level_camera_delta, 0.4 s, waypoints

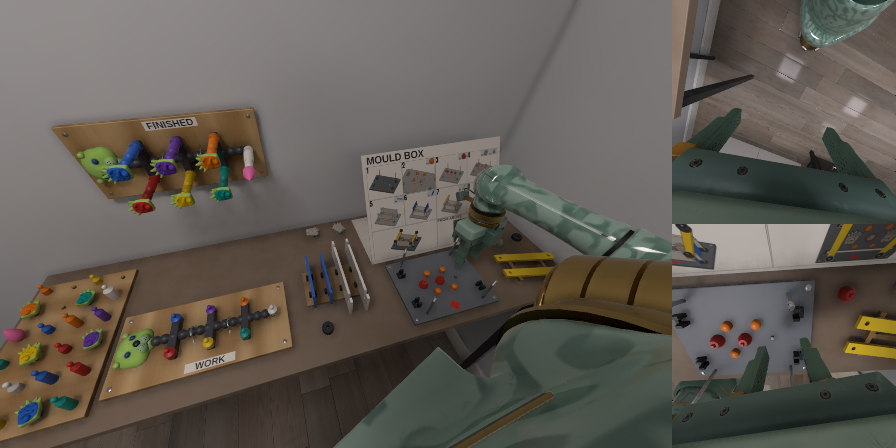R 337 502 397, 4 99 -10, 90 0 43, 43. L -463 449 -186, 0 100 2, 47 2 -88, 110. Base. Head -36 44. Camera 580, 0 70 72, 100 0 0

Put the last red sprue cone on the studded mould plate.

R583533576511512504500 B500500500
